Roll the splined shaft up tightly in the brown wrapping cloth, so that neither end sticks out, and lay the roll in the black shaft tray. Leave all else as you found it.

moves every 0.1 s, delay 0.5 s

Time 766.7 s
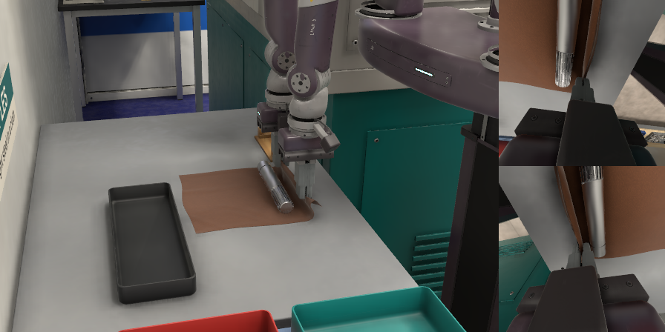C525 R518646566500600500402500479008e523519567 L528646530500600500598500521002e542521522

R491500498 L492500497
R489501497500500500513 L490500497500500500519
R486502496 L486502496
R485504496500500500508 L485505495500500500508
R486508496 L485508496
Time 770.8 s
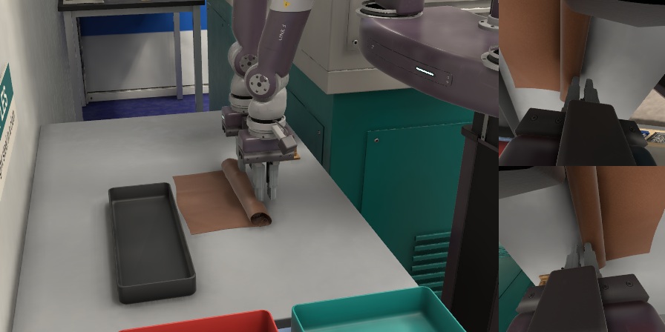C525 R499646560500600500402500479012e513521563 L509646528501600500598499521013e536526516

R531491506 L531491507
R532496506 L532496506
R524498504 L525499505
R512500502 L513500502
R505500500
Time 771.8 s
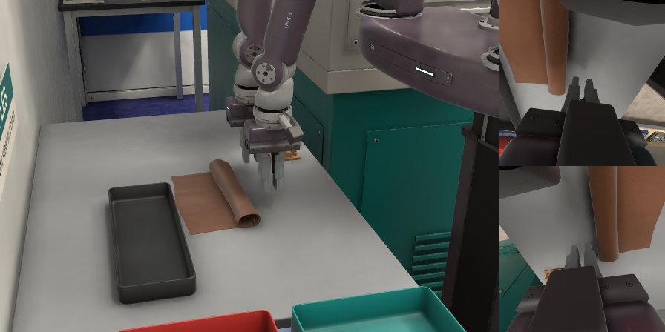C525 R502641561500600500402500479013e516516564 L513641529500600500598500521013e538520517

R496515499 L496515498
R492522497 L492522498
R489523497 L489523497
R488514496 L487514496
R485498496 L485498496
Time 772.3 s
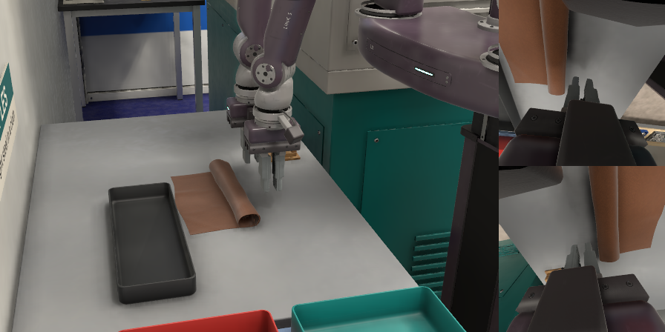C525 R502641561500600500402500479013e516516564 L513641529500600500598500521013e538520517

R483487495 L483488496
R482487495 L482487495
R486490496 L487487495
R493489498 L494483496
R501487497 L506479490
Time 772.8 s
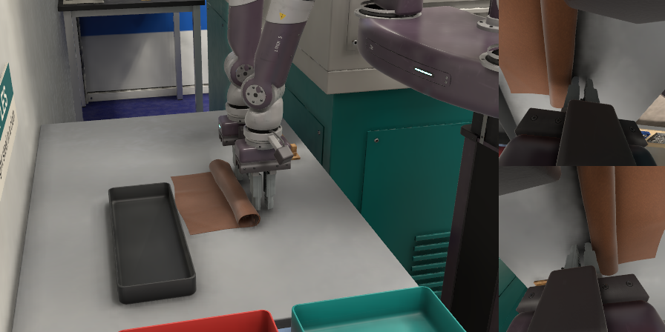C525 R497651560501600500402501479013e512525563 L508651528501600500598499521013e535530516

R508487492 L518480478
R514490485500500500507 L528483467500500500507
R518494480 L531484461
R519497478500500500513 L531485459500500500508
R518499478 L531485460
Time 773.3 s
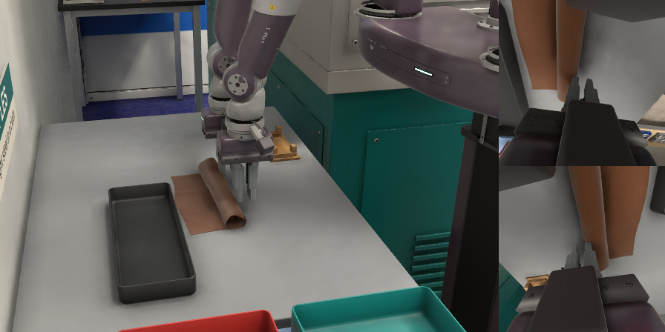C525 R490645558500600500402500479013e511522563 L500644526501600500598499521013e534527513

R516500482500500500517 L529487465499500499512
R513499486e510501491 L523489472
R508499491 L516493482
R504499496 L508497492
L503499498
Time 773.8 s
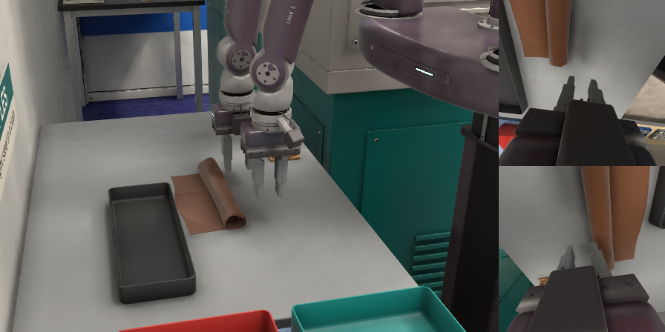C525 R496641551500600500402500479033e515517557 L513635509500600501598500521028e537513503

hold
hold
hold
R499507499
R496514498
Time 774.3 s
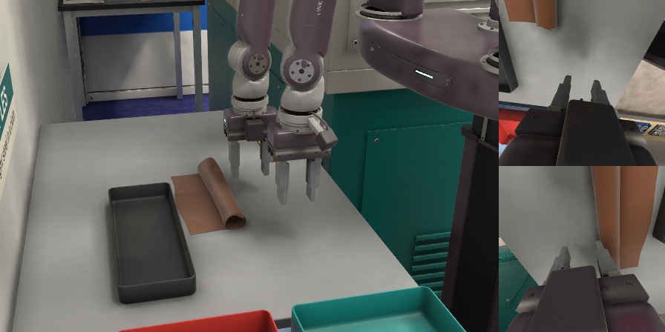C525 R501641544500600500402500479050e519517552 L522631497500600500598500521040e541506494

R489512497
R482506496
R479501496
R478498495
R479501495
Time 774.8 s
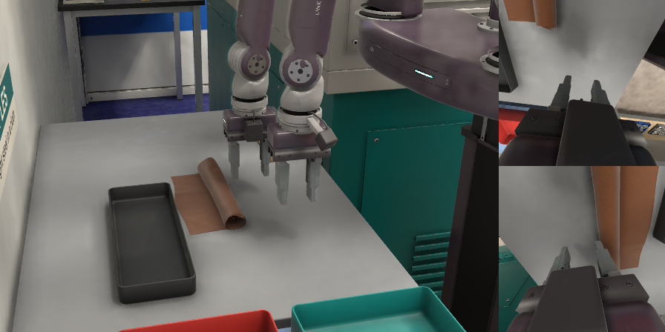C525 R501641544500600500402500479050e518518552 L522631497501600500598499521040e541506494

R479503495
R480505496
R482508497
R485511497
R490514499
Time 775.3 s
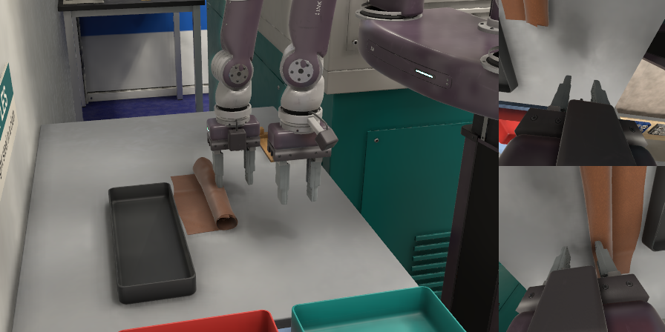C525 R492645542500600500402500479050e514523551 L522631497500600500598500521040e541506494

R495514500
R498510500
R500508500
R500505499500500500460
R498502499500500500460
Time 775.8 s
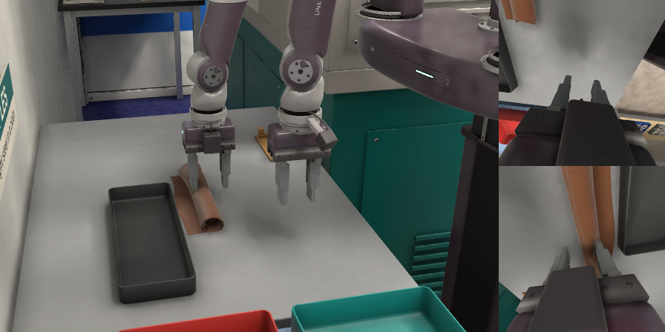C525 R481645539499600499402499478051e510527551 L522631497501600500598499521040e541506494

R497501499500500500467
hold
hold
hold
hold
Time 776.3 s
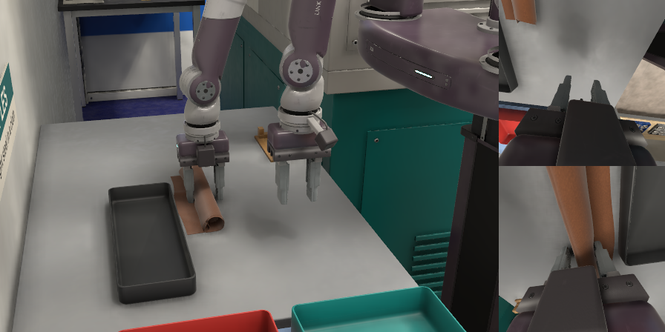C525 R479652539500600500402500478033e508533551 L522631497501600500598499521040e541506495

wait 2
R508500502
R517500503
R524500505
R526500506
R526499506
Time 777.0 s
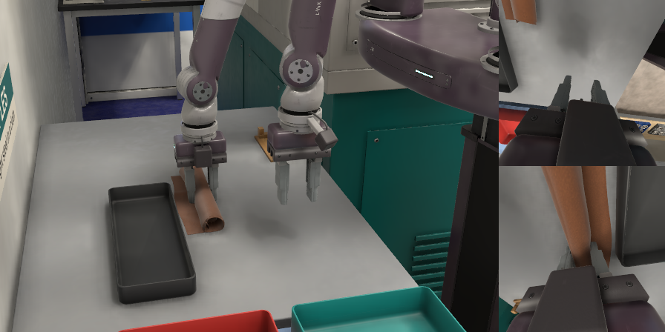C525 R478652539501600500402501479033e508534551 L522631497501600500598499521040e541506494

R523499505500500499517
R514499503
R506499501
hold
R500498499
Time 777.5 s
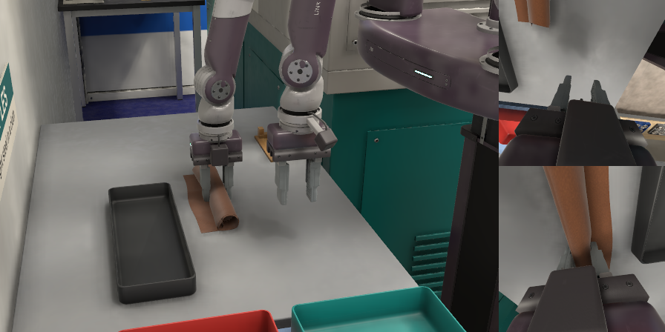C525 R486652541499600500402499479033e511531551 L522631497501600500598499521040e541506494

R501490500
R502481500
R504475501
R509473502
R522481505
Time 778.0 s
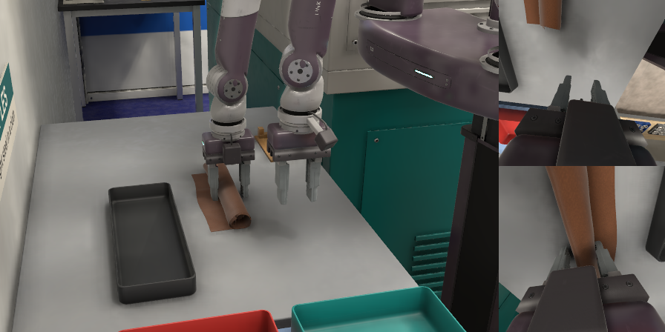C525 R491652542500600499402500479050e512529551 L522631497501600500598499521040e541506494

R534492507
R534499507
R526500506
R515500503
hold
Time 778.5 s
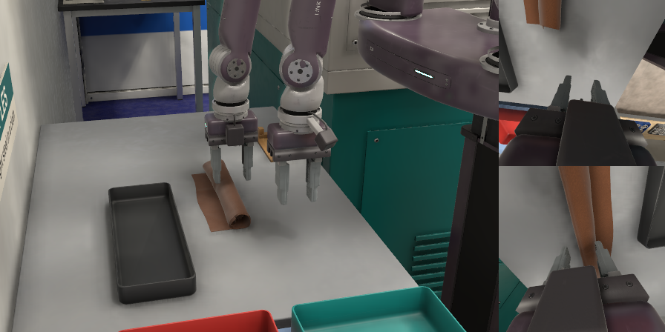C525 R493642542500600499402499479050e515520552 L522631497501600500598499521040e541506494

R502499500
hold
R501501500
R500510500
R498519499
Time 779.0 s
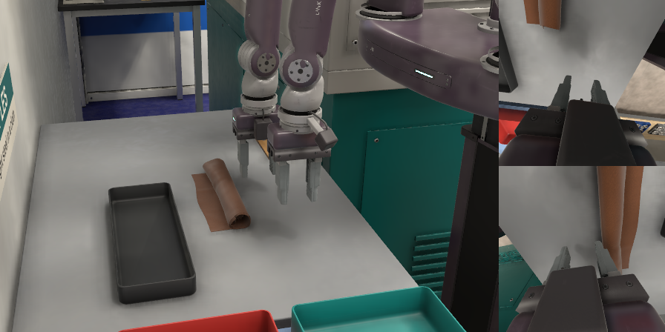C525 R506641545500600499402500479050e520516552 L522631497501600500598499521040e541506494

R493522498
R489518498
R486506497
R483493496
R480488495
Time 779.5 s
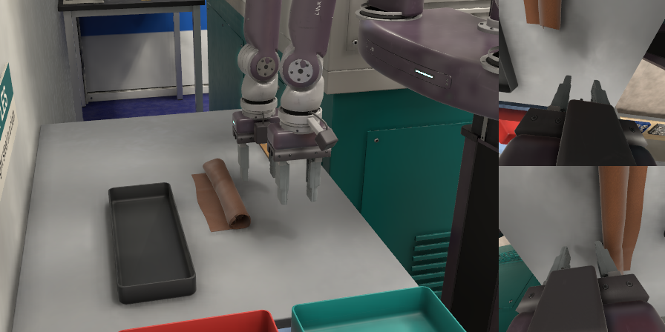C525 R506644545500600500402500479050e519518551 L522631497501600500598499521040e541506494

R480490495
R478494495
R477497494
R477499494
R477500495
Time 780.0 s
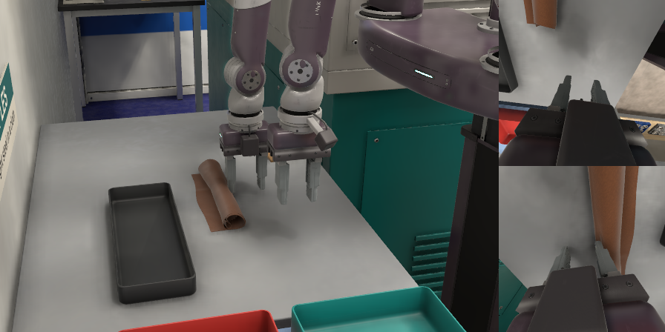C525 R499648544501600500402500479049e516524551 L522631497501600500598499521040e541506494

R477503495
R479507496
R482511497501500499500
R487515497
R494519499
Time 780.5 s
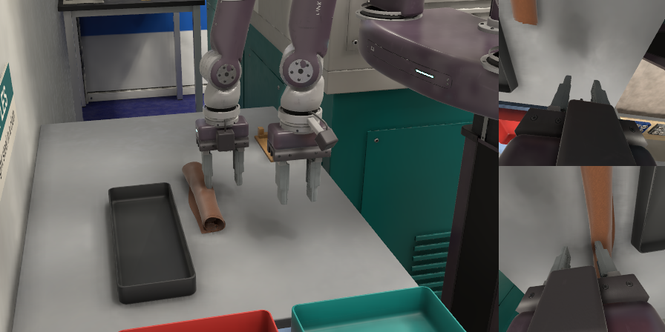C525 R487645541500600499402500479049e513524551 L522631497500600500598500521040e541506494

R501519501
R501511501
R502506501500500500460
R500503500500500500460
R500502499500500499464
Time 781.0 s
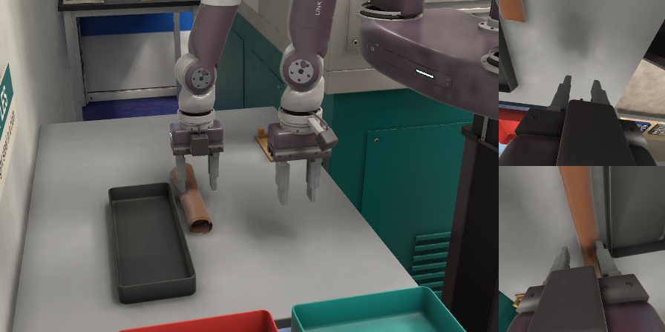C525 R476647538499600500402499479050e509528551 L522631497501600500598499521040e541506494

R499501499
hold
hold
R500501500
hold
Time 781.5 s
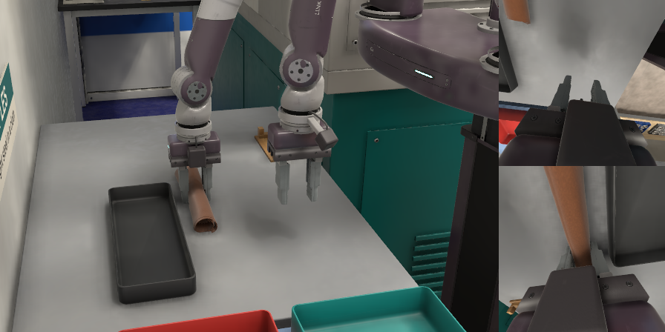C525 R475652538500600500402500478033e507534551 L522631497501600500598499521040e541506495

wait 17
R501497500
R501492500
R500482500
R500471499
R500461498 L502499500500500501500
R500454496
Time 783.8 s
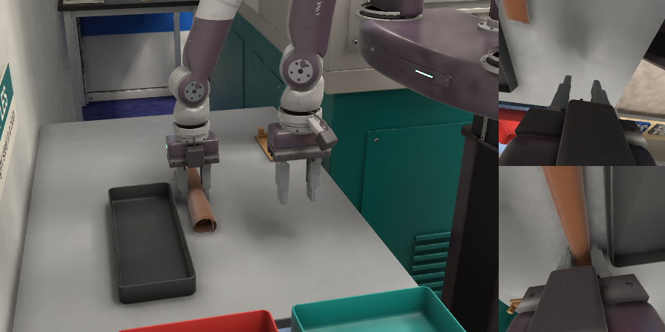C525 R474652538501600500402501479033e507535551 L522631497501600500598499521040e541506494

R495458485
R490471473
R486488463
R484498457500499501500
R484503455
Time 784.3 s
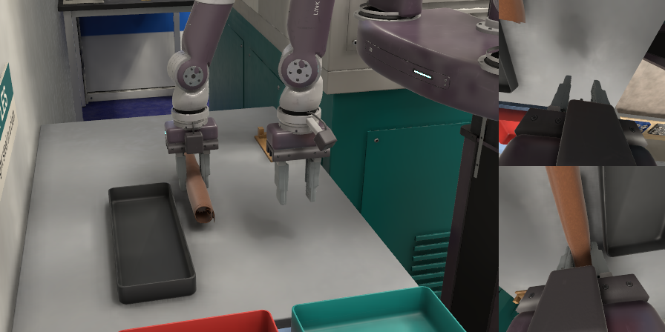C525 R474643538500600500402500479033e508526551 L522631497500600500598500521040e541506495

R484504455
R484504456
R484503458
R486501463499499501500
R490500472
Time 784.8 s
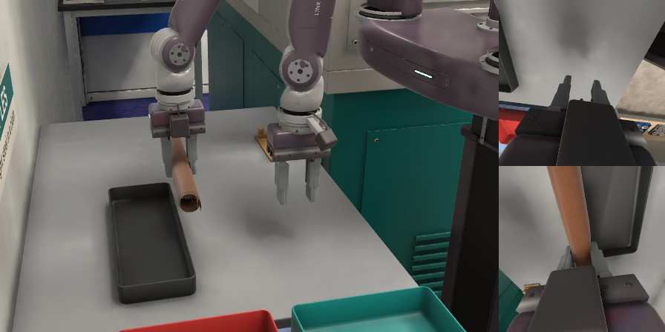C525 R468632524501600501402501478033e510523544 L522631497500600500598500521040e541506495

R495498485
R499496495
hold
hold
hold
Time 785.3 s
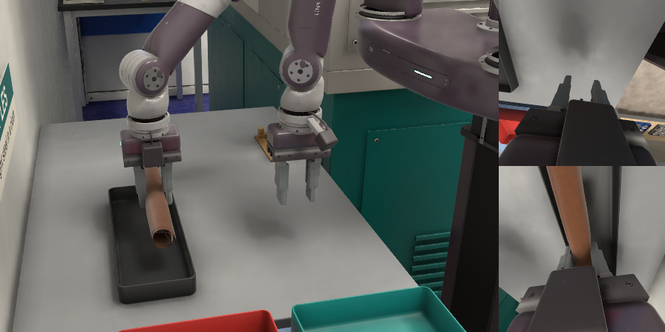C525 R460635502501600501403501477033e508539533 L522631497500600500598500521040e541506495

hold
R501505500e496506499
R501513501e495513498 Le499501499
R502520501e497522499 Le498501499
R501522500
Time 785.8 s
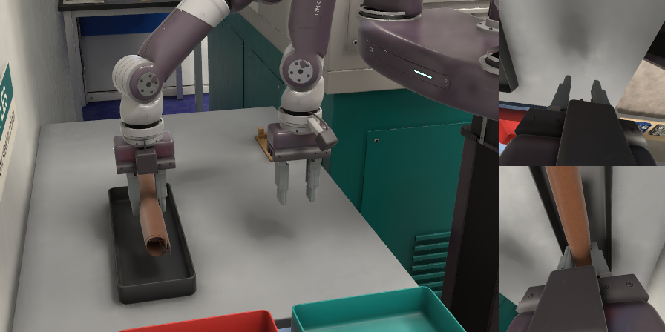C525 R458636498500600500403500477033e508543531 L522631497500600500598500521040e541506495

R502521501
R501514500
R500507500
R501503500
R501500501e497502499 Le498501499
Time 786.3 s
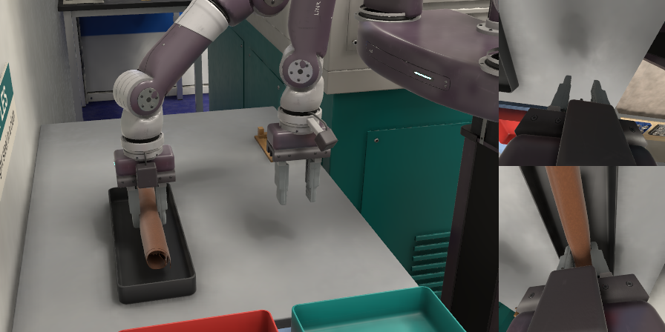C525 R458643498500600500403500477033e507548531 L522631497500600500598500521040e541506495

R502503501500500500514
hold
hold
hold
hold
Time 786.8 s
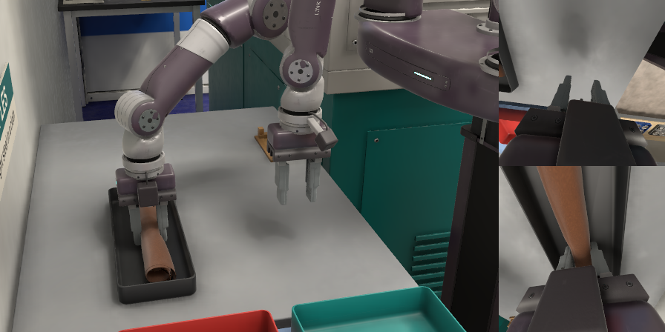C525 R458650498500600500403500477033e507557531 L522631497500600500598500521040e541506495

hold
hold
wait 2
R502499501
hold
hold
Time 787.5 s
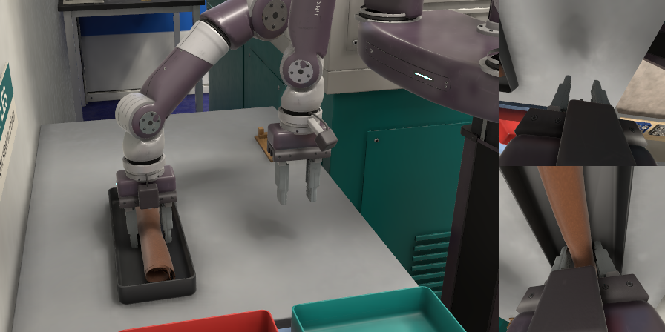C525 R458651498500600500403500477047e507558531 L522631497500600500598500521040e540506495

R501499501
R501497501
R501488501
R502477501
R503467501
R508464504e499455499 Le500502500
R519464511
R532467518500500500505
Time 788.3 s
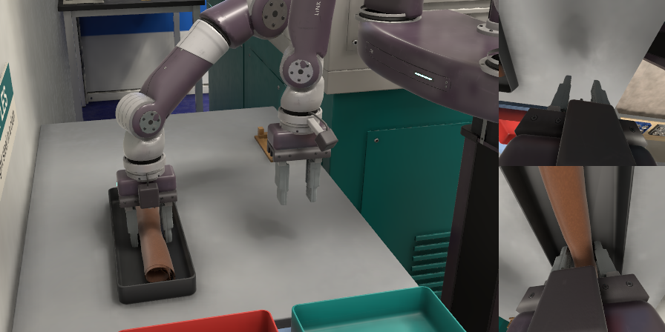C525 R458651498501600500403501477047e507557531 L522631497500600500598500521040e540506495

R540469523
R542470524501500499513
R536476521
R527483515 L501499500
R515490509
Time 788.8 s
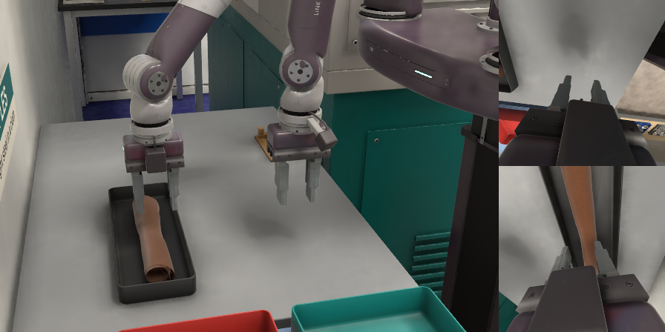C525 R463635501500600500403500477047e507536531 L522631497500600500598500521040e541506495

R506496503
hold
hold
hold
hold
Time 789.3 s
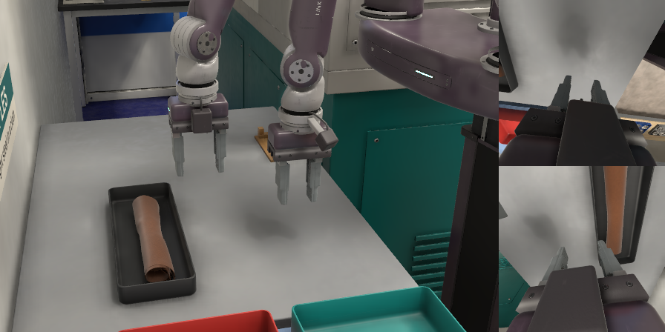C525 R479623510499600500403499477060e515512535 L522631497500600500598500521040e541506495

hold
hold
hold
hold
hold
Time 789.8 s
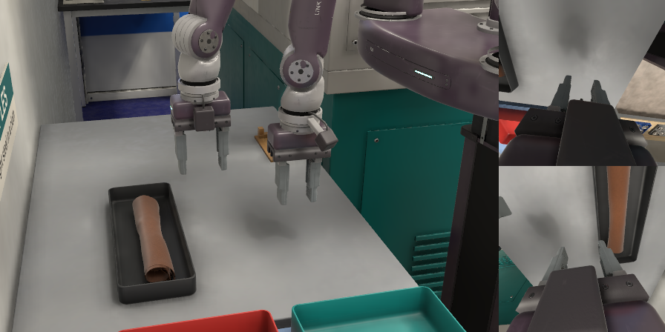C525 R481623511500600500403500477060e516510535 L522631497500600500598500521040e541506495

hold
hold
hold
hold
hold
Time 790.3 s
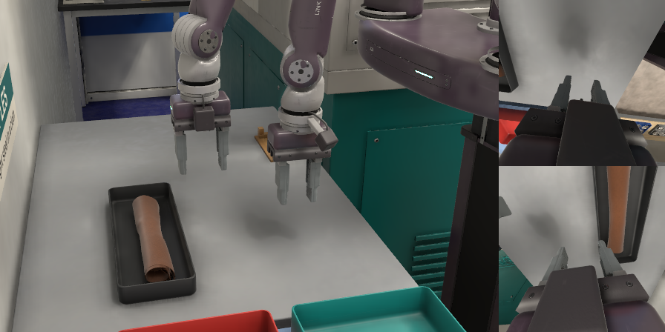C525 R481623511500600500403500477060e516511535 L522631497500600500598500521040e541506495

done
